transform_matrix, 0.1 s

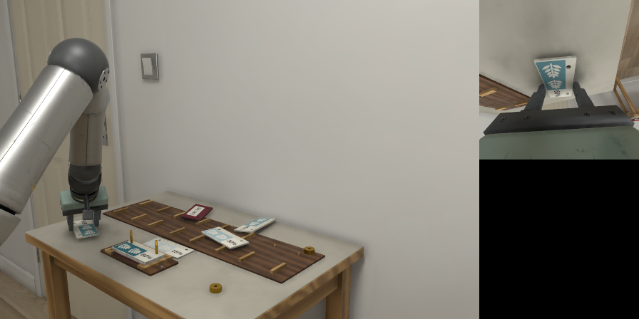R 485 402 22, 21 51 -84, -92 38 0, 55. Base. Camera -134 -690 466, 74 64 -22, 65 -76 -1
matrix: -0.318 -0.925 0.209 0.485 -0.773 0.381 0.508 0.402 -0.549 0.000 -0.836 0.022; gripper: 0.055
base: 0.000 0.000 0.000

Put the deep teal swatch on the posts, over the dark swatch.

matrix: -0.418 -0.866 0.274 0.483 -0.724 0.499 0.476 0.390 -0.549 0.000 -0.836 0.041; gripper: 0.045
